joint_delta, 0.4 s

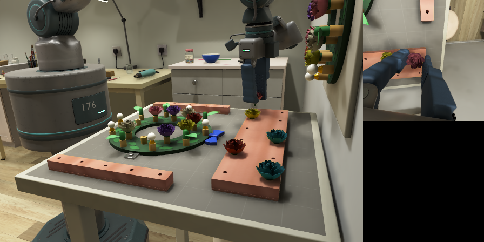R joints -4 57 66 6 56 11, 734 74 858, 2 8 -100, 17 98 8, 33. Torso joints 165. Camera 942 -617 1024, -52 80 -31, 84 53 -5

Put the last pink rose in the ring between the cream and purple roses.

R559429611504466415496
